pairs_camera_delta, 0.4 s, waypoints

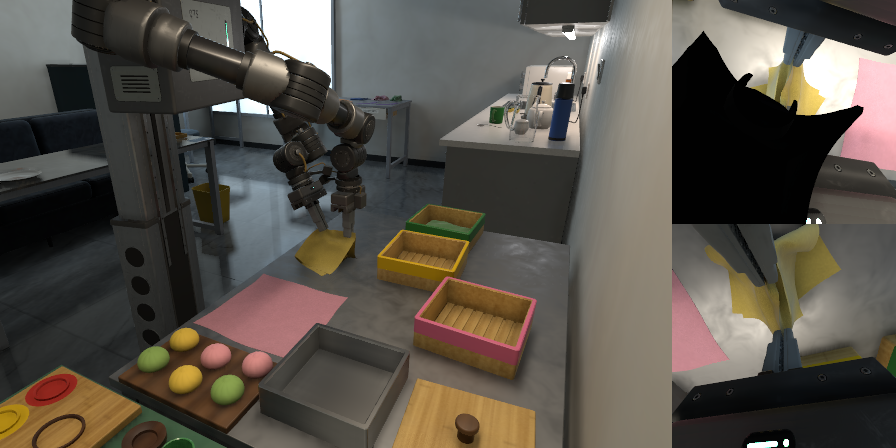R 34 22 1153, 1 93 37, 48 -33 81, 2. L -37 6 1187, 42 90 10, -49 32 -81, 2. Base. Camera 548, -1 -93 -38

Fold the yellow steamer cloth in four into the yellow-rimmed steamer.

R: position x=+4 y=-33 z=-16 rotation rx=-0.4 ry=+0.0 rz=-0.1 grip=+3 | L: position x=+5 y=-34 z=-16 rotation rx=+0.9 ry=+0.2 rz=-0.2 grip=-1 | base forward=+0 left=+0 turn_left=+0.1
